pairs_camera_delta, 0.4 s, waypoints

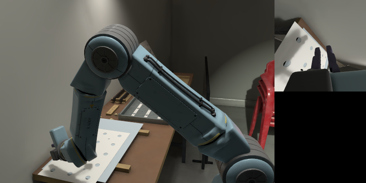R -278 205 862, -60 21 77, -34 -94 -2, 16. Base. Camera 583, -3 -94 -35

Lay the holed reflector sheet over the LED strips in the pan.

position x=-25 y=+13 z=-25 rotation rx=+7.0 ry=+21.1 rz=+13.0 | base forward=+0 left=+0 turn_left=+0.0
